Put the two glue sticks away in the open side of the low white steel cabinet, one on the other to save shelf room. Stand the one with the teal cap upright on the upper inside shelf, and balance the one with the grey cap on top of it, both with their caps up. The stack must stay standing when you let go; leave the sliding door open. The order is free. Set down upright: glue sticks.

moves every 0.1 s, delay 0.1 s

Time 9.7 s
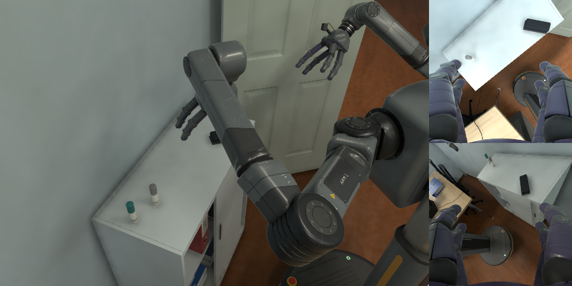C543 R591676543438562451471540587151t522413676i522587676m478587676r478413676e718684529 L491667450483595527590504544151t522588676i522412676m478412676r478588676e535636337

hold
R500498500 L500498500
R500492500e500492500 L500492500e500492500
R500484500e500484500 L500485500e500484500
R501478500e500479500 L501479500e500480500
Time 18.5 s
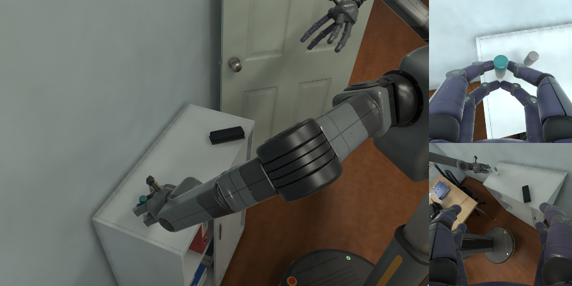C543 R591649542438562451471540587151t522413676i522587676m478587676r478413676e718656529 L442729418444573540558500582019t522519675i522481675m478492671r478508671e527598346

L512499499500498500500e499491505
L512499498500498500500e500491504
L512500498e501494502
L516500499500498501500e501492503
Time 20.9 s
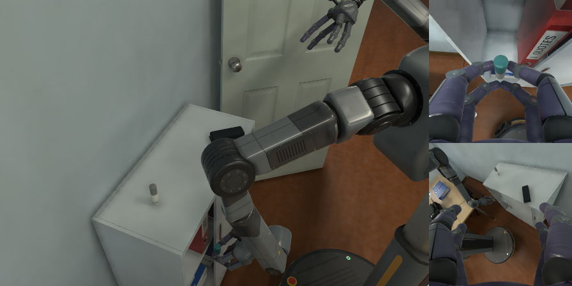C543 R591649543438562451471540587151t522413676i522587676m478587676r478413676e718656529 L501793413435572525535499594019t522519675i522481675m478492671r478508671e503648385

L500552500499498500500
L500551500
L500549499499498499500e522539518
L500544499
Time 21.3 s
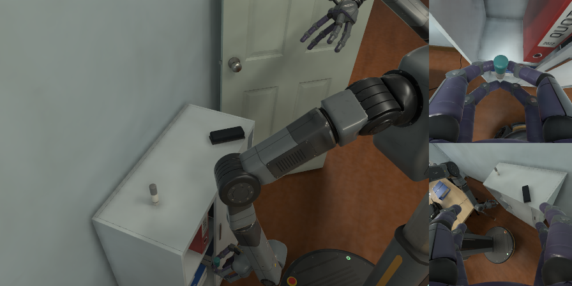C543 R591649543438562451471540587151t522413676i522587676m478587676r478413676e718656529 L501817413434572523533500595019t522519675i522481675m478492671r478508671e510668393

L500535501500499499500
L501525499
L500512500
L500503500499499500500
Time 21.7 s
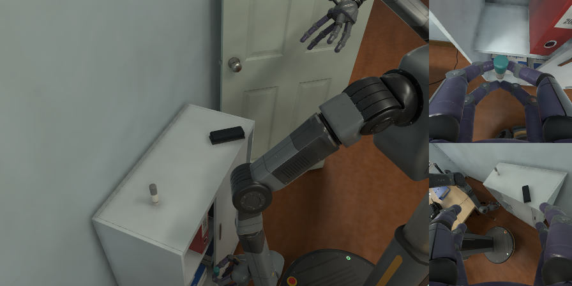C543 R591649543438562451471540587151t522413676i522587676m478587676r478413676e718656529 L501832413434572522531500595019t522519675i522481675m478492671r478508671e520682398

hold
hold
L492501503
L484502507
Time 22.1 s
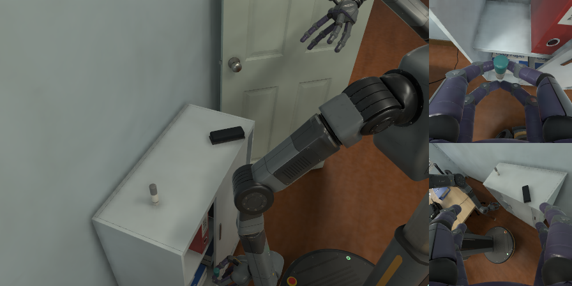C543 R591649543438562451471540587151t522413676i522587676m478587676r478413676e718656529 L501834413434572521530500595019t522519675i522481675m478492671r478508671e520682398

L478503510
L473504512
L469504514
L466504515
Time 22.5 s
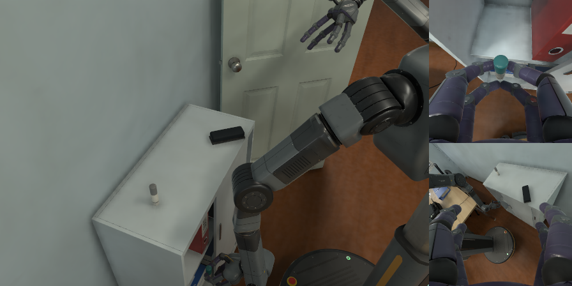C543 R591649543438562451471540587151t522413676i522587676m478587676r478413676e718656529 L492836417434572521530500595019t522519675i522481675m478492671r478508671e520682400

L464505516
L465505515
L469504514
L473503512
